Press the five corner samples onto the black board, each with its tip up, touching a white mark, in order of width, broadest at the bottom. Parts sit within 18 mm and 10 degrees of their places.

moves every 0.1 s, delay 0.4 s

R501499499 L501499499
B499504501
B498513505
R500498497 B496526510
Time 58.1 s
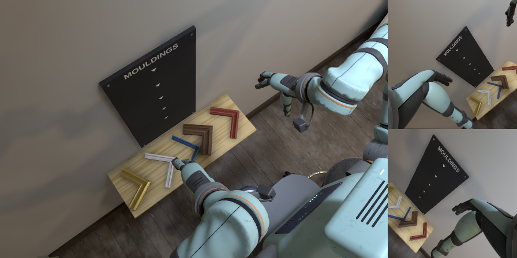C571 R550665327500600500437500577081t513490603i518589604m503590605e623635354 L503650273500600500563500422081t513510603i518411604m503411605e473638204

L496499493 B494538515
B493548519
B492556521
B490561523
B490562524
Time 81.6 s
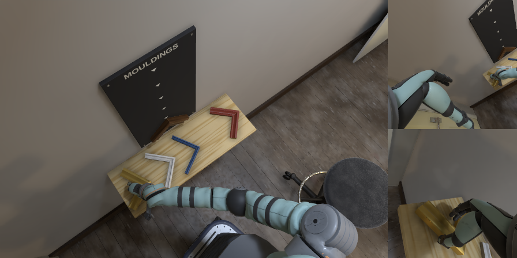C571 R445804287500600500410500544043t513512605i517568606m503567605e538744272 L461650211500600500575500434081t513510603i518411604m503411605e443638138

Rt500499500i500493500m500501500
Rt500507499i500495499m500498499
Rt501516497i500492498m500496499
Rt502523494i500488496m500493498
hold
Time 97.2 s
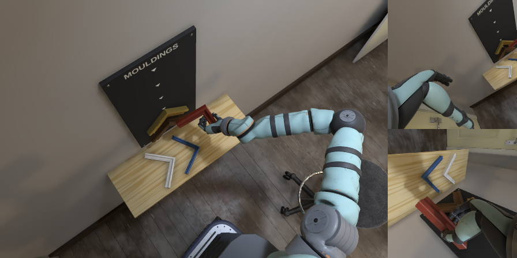C571 R514756350480554582415532458024t513521604i518557605m503558605e608694320 L462650212500600500575500434081t513510603i518411604m503411605e443638138

R480480496516489498500
R480481497516489498500
R482482498515489498500
R482484499514489498500
R482484500513490499500
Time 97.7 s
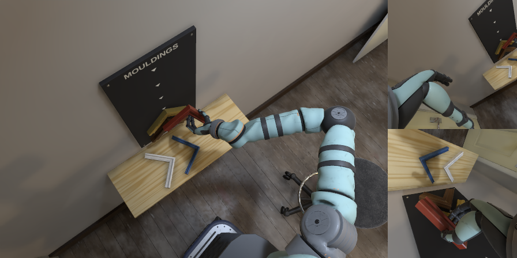C571 R502745348466532588426548453024t513521604i518557605m503558605e602694322 L462650212500600500575500434081t513510603i518411604m503411605e443638138

R484486502511492499500
R486488504508494499500
R488490504506496499500
R491493502504498499500
R496496501502499500500
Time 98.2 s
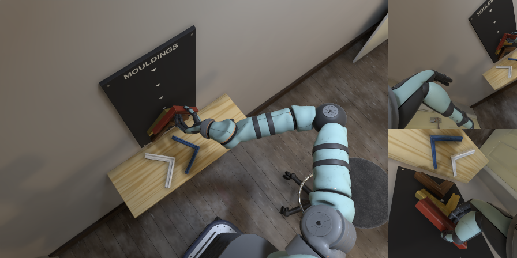C571 R491736347448509585438564455024t513521604i518557605m503558605e595693324 L462650212500600500575500434081t513510603i518411604m503411605e443638138

hold
hold
R499498504499500500500
R496498508
R495498508
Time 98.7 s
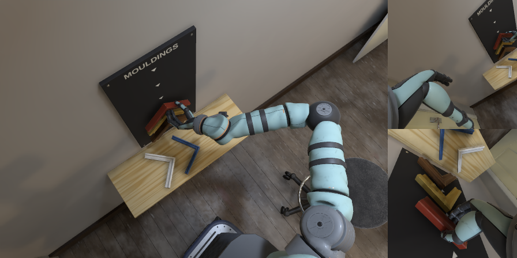C571 R484731349441500581443571458024t513521604i518557605m503558605e591692325 L462650212500600500575500434081t513510603i518411604m503411605e443638138

R496499505
R497499504
R498498503
R499498503
hold
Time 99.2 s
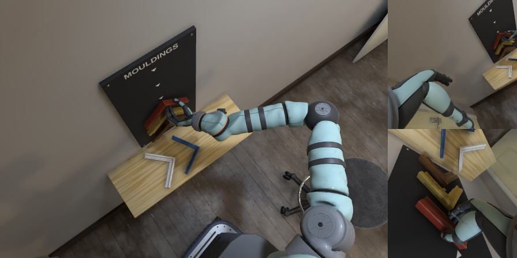C571 R482731352441501581443570458024t513521604i518557605m503558605e590692325 L462650212500600500575500434081t513510603i518411604m503411605e443638138

hold
Rt503518494m500494498
Rt502514497i499491498m500495499
R499498502t501505499i500497499m500498499
Rt500499500i500501500m500501500
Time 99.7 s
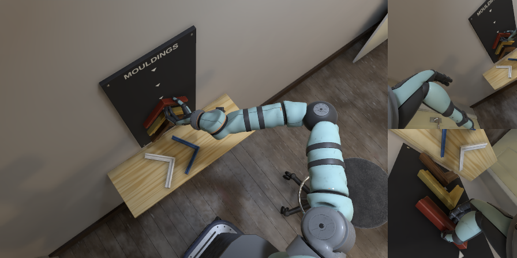C571 R481731353441501581443570458024t513521604i518557605m503557605e588692325 L462650211500600500575500434081t513510603i518411604m503411605e443638138

R500498501t500499500i500501500m500501500
R501498500t500498500i500502500m500502500
R501498499t500498500i500502500m500502500
R503498497t500494500i500506500m500506500
R507498491t499491500i500509500m500507500
R511499485499501500500t499493500i500507500m500506500
R511501482496503500500t500497500
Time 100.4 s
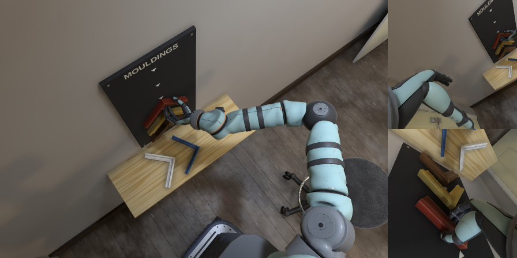C571 R481731353441501581443570458027t513519604i518559605m503559605e589692325 L462650212500600500575500434081t513510603i518411604m503411605e443638138

R509504482493505501500t500505500i500496500m500497500
R505507484489508502500t500506500m500495500
R503511485485510502500i500495500
R501512484484511503500t500505500m500499500
R500514485485512502500t500501500m500499500
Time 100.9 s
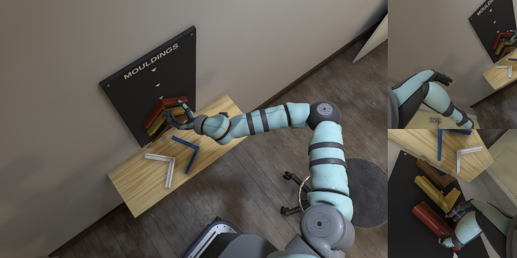C571 R485732348443503582442569457044t513511604i518567605m503567605e592692325 L462650212500600500575500434081t513510603i518411604m503411605e443638138

R499515485485511502500t500504500i499496500m500498500
R498516486484511503500t500499500i499500500m500499500
R497517487484512503500
R497518487484511502500
R497520487484511502500
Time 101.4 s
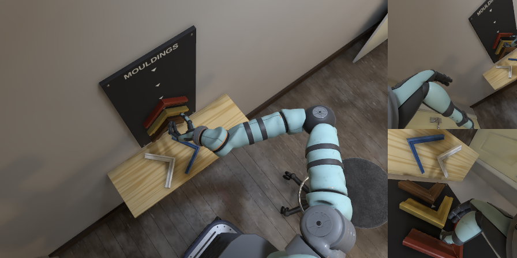C571 R487738341456521588432556453032t513517604i518562605m503563605e589698324 L462650212500600500575500434081t513510603i518411604m503411605e443638138

R496520487485511502500
R495520488485511502500
R495520488484511503500
R496520489484511503500
R496521489485511503500i501500500
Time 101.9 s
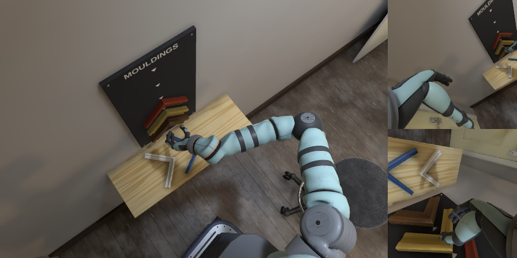C571 R485750333476548584419537455032t513517604i517562605m503561605e584707322 L462650211500600500575500434081t513510603i518411604m503411605e443638138

R495521489485511502500
R495521490484511502500
R495521490484511503500
R495521490485511503500
R496521491485511502500
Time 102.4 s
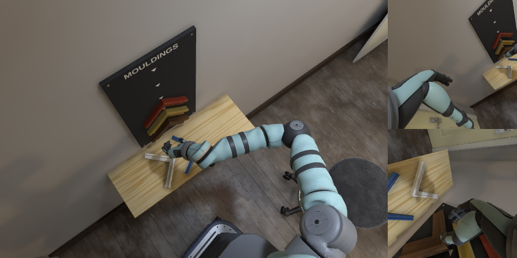C571 R483763326489570570409521465032t513517604i517562605m503561605e579716319 L462650211500600500575500434081t513510603i518411604m503411605e443638138

R496521492484511502500
R496520492485512503500
R496520492485512503500
R496519492484511503500
R497518493485510503500
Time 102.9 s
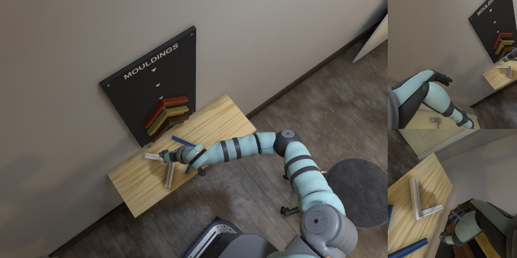C571 R480776321499588547402509481032t513517604i518562605m503561605e575724314 L462650211500600500575500434081t513510603i518411604m503411605e443638138

R497517493486510502500
R497516494488509502500
R498514495490507502500
R498512495492506502500
R499510497495504501500
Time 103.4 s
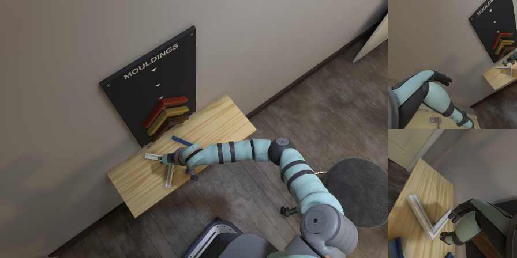C571 R478788316502598519400501501032t513517604i518562605m503561605e572731309 L462650211500600500575500434081t513510603i518411604m503411605e443638138

R500508497497502500500
hold
R501500499
hold
hold
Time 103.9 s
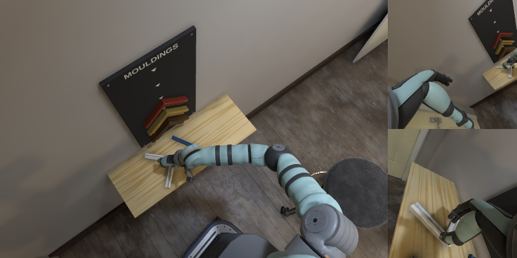C571 R476796313500600502401500514032t513517604i518562605m503561605e570735306 L462650211500600500575500434081t513510603i518411604m503411605e443638138

R501506500500501501500
R501513500t500503500i500497500m500497500
R500514500t500505500i500495500m500495500
R500512500i500495500
R501507500t500504500i500495500m500495500
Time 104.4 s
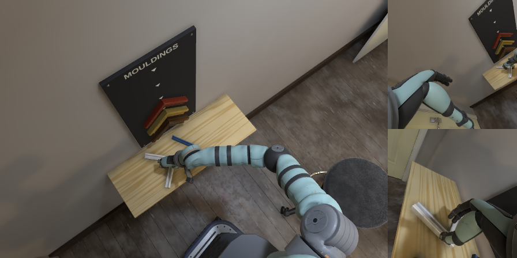C571 R476798312500600500401500515032t513517604i518562605m503561605e570736305 L462650211500600500575500434081t513510603i518411604m503411605e443638138

R501503499t500504500i500495500m500495500
Rt500504500i500495500m500495500
Rt500499500m500500499
Rt500506499i499496499m500499499
Rt501513496i499493497m500497498
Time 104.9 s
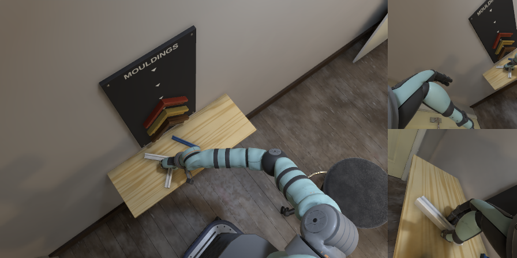C571 R476805313500600500401500516021t513522604i518556605m503555605e568738303 L461650211500600500575500434081t513510603i518411604m503411605e443638138

Rt502518494i499491496m500495498
Rt502516495
Ri500489496m500494498
Ri500489497
hold
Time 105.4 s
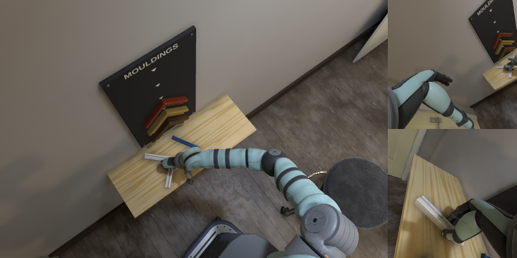C571 R476806312500600500401500516018t513523604i518553605m503554605e568738302 L462650211500600500575500434081t513510603i518411604m503411605e443638138

hold
R502492498
R503485497500499500500
R504479498504497499500
R504476499508495499500
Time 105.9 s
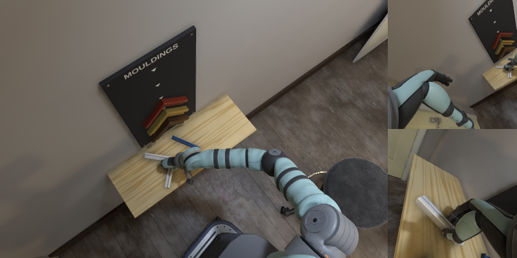C571 R476806312500600500401500516017t513524604i518553605m503554605e568738302 L462650211500600500575500434081t513510603i518411604m503411605e443638138

R503474501511492498500
R504473503514490498500
R504471504515489498500
R504470505516488497500
R504469506516488497500
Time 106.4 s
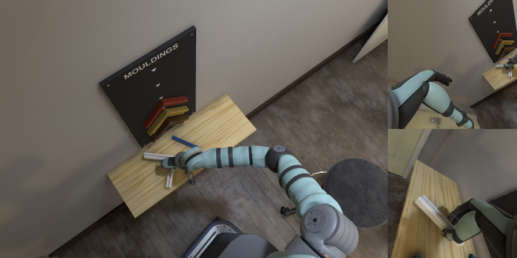C571 R477798312501600506401500512017t513524604i518553605m503554605e571736305 L462650211500600500575500434081t513510603i518411604m503411605e443638138

R504468507516489497500
R504468508515489497500
R504468509515489498500
R505468509516489498500
R505467510516489497500
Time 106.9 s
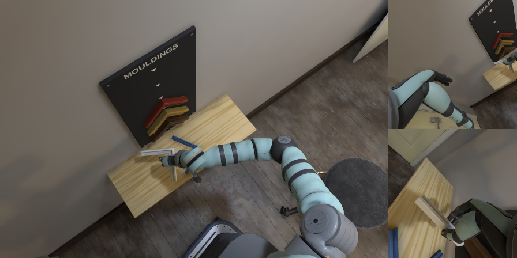C571 R479782316501594534400504491017t513524604i518553605m503554605e573729311 L462650211500600500575500434081t513510603i518411604m503411605e443638138

R505467510516489497500e504477512
R505467511515489498500
R505467511515489498500
R505468511516489497500
R505468511516489497500
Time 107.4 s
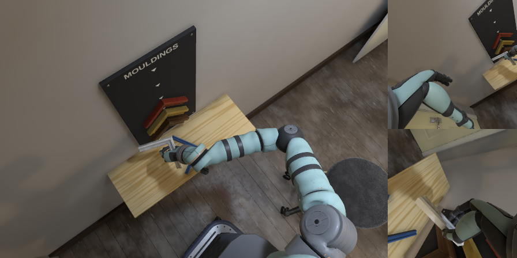C571 R481763322494578563405516471017t513524604i518553605m503554605e576719317 L462650211500600500575500434081t513510603i518411604m503411605e443638138

R504467512515489498500t500515495m501494498
R504468512515489498500
R505469512516489498500
R504469512516489498500
R504470513516489497500
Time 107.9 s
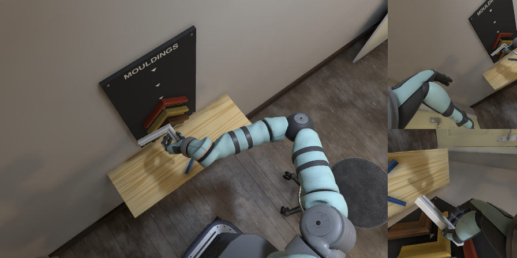C571 R483745329482557580414531459017t513524604i518553605m503554605e579707322 L462650211500600500575500434081t513510603i518411604m503411605e443638138

R504471513516489497500
R504472512516489498500
R503473512516489498500
R503475513515489498500t503515496
R502476513514490498500
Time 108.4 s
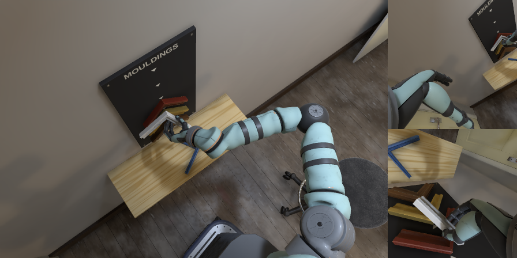C571 R484728337466533588426548454017t512524604i518553605m504554605e585696325 L462650211500600500575500434081t513510603i518411604m503411605e443638138

R501478513513491498500
R500481512511492498500
R500484511509494499500
R499486509506496500500
R499491506503497500500
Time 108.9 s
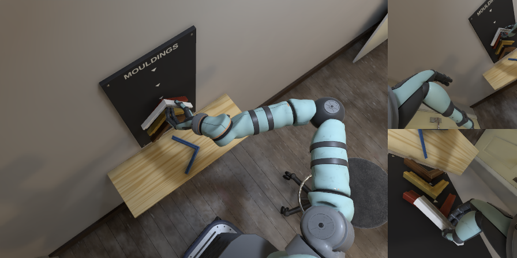C571 R485714344449509585437564455017t513524604i518553605m504554605e591686325 L462650212500600500575500434081t513510603i518411604m503411605e443638138

R500495503502499500500
hold
hold
R497498502500499501500
R494499506
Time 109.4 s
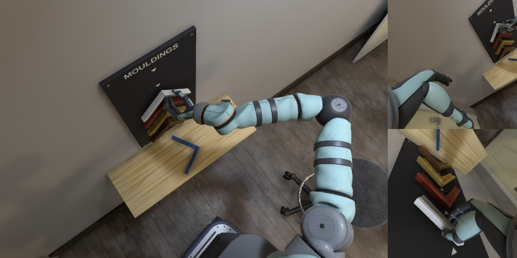C571 R484707349441500581443570458017t513524604i518553605m504554605e594682325 L462650212500600500575500434081t513510603i518411604m503411605e443638138

R495499506
R496499505500500501500
R497498504
R498498503
R498498503
